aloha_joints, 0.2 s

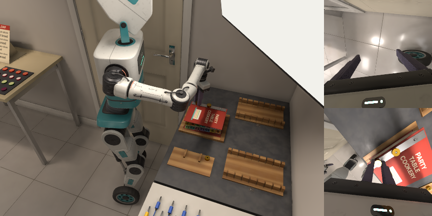R joints 79 9 -82 83 -101 95 40, 463 5 917, -1 0 -100, 53 -85 0, 23. L joints -24 21 -50 33 35 -17 -70, -180 325 394, -34 0 -94, 94 3 -34, 128. Torso joints 386. Base. Camera 359 -1116 1860, -7 74 -67, 100 8 -2
[-0.424, 0.359, -0.874, 0.569, 0.604, -0.294, -1.214, 1.00, 1.384, 0.165, -1.433, 1.444, -1.764, 1.657, 0.705, 0.18, 0.386, 0.000, 0.000, 0.000]

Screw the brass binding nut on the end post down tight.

[-0.422, 0.358, -0.875, 0.566, 0.608, -0.293, -1.217, 1.00, 1.366, 0.159, -1.407, 1.444, -1.793, 1.675, 1.217, 0.00, 0.386, 0.000, 0.000, 0.000]
